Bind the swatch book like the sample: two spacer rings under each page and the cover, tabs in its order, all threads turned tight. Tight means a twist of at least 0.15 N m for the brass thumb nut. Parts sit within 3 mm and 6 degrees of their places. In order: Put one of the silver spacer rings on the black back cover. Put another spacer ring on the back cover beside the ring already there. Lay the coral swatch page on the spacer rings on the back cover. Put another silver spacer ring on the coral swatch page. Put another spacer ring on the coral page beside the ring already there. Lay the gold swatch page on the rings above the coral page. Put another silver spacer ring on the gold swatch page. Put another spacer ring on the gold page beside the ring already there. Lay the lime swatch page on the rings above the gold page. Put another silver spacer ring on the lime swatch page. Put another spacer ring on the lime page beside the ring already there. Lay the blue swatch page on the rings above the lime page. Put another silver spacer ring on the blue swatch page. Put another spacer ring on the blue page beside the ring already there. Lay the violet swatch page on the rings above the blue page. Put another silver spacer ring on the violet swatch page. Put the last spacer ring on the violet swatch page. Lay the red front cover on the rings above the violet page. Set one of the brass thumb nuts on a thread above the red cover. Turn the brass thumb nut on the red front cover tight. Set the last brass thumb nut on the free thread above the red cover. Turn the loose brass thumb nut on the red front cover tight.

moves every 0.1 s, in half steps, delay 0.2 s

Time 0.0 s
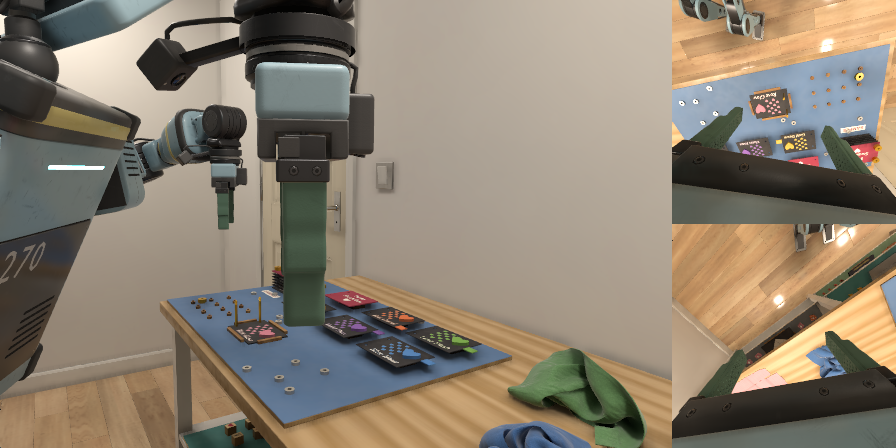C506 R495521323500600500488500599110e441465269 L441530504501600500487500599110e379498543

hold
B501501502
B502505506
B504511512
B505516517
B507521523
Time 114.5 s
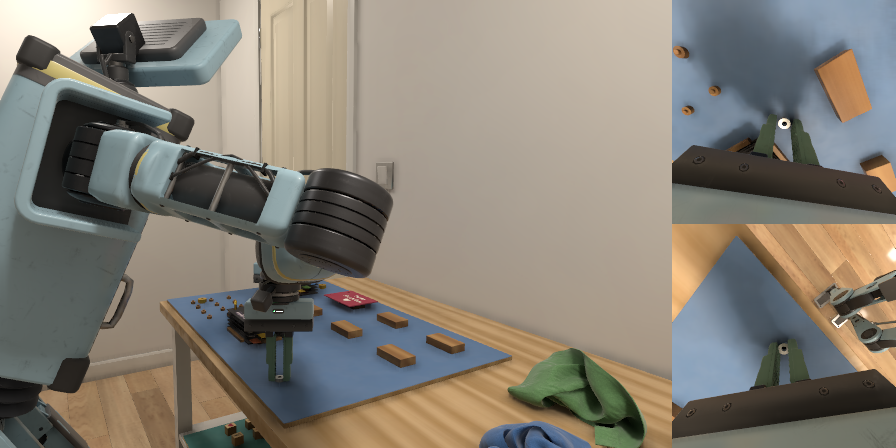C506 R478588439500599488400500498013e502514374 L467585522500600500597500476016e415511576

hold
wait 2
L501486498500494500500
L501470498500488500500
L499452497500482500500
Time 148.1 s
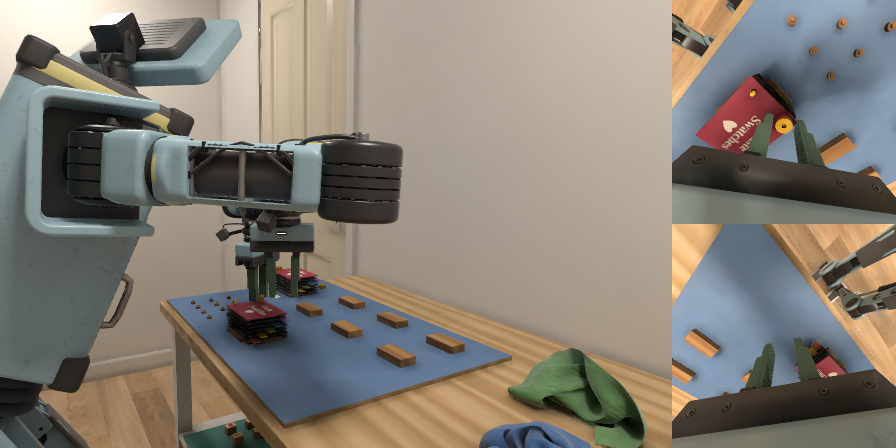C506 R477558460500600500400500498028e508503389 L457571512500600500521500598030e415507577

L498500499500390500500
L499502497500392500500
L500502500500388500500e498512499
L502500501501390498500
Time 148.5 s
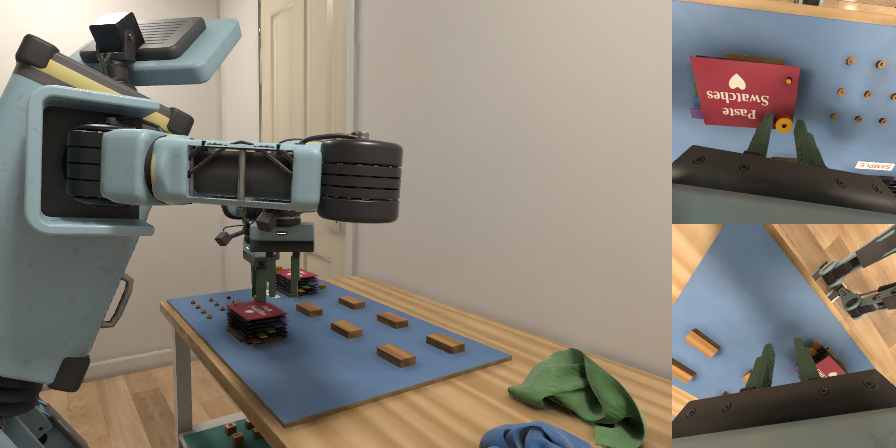C506 R477558460500600500400500498028e508503389 L457571512500600500442500581030e415510576

L500500500501392498500
L498500499500416500500e500510500
L501500498500460500500
L501500498500490500500
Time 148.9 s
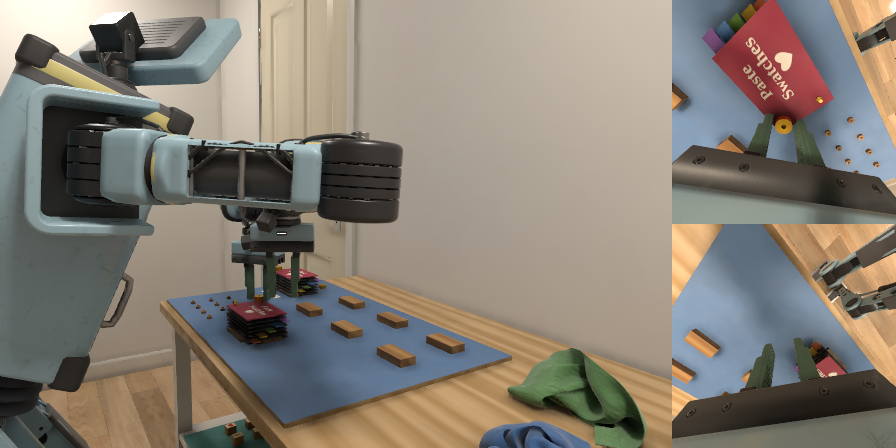C506 R477558460500600500400500498028e508503389 L457572512500600500401500514030e414512576

hold
hold
L500500500500500500470
hold
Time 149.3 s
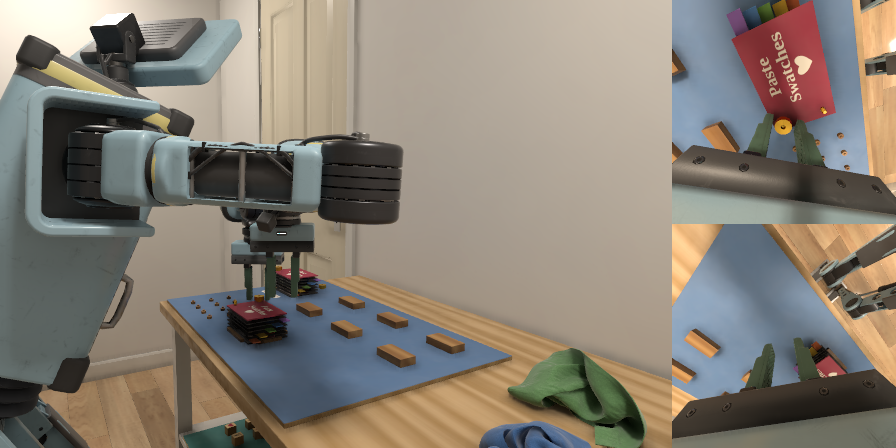C506 R477558460500600500400500498028e508504389 L457572512500600500400500504030e415512576

hold
hold
L499500502500526500500
L499500502500568500500
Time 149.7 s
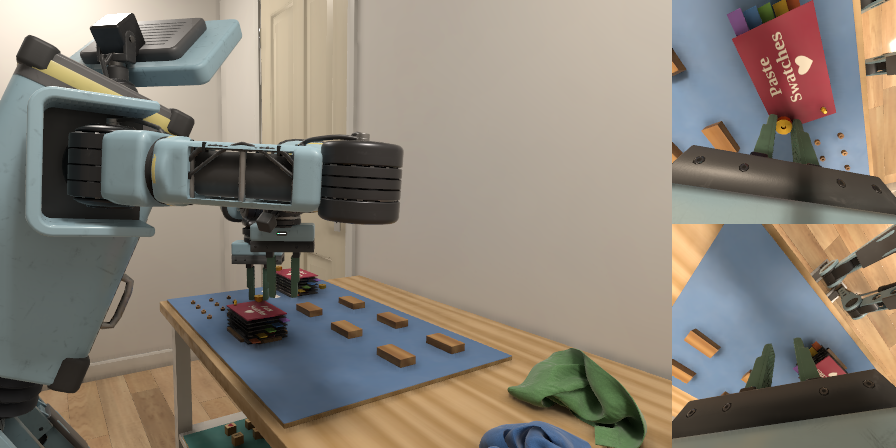C506 R477558460500600500400500498028e508504389 L457572512500600500400500504021e415512576

L500500500500598500500e502486501
L500500500500608500500
L500500500500610500500
L500500500500612500500e502484501
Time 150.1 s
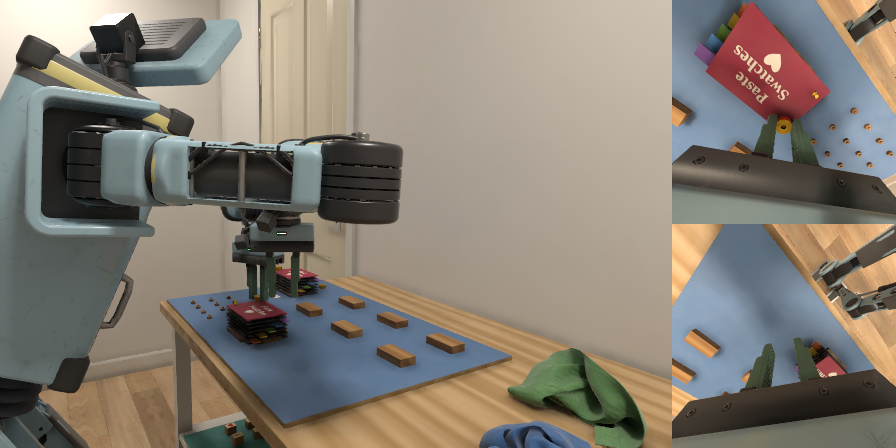C506 R477558460500600500400500498028e508503389 L457572512501600500422500563021e415510577

L500500500500610500500
L500500500500610500500
L500500500500612500500
L500500500502610501500e504486497
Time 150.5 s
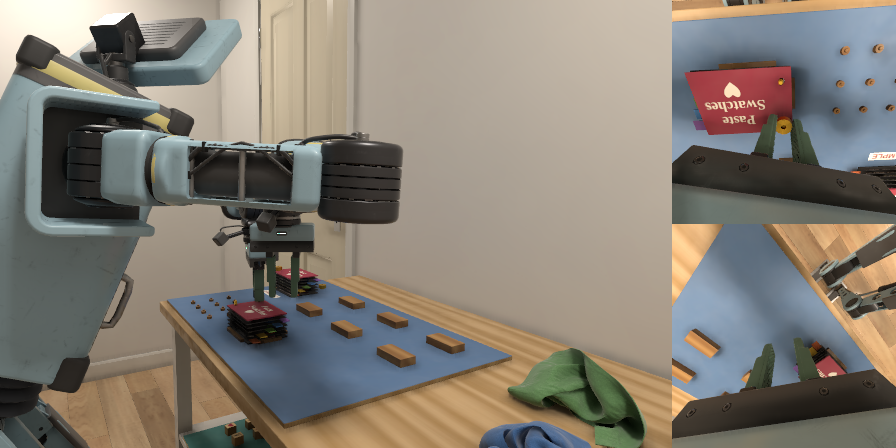C506 R477558460500600500400500498028e508504389 L457572512501600500495500600021e415507577

L500500500502612501500
L500500500500610500500
L500500500500610500500e503488499
L501500498500610500500
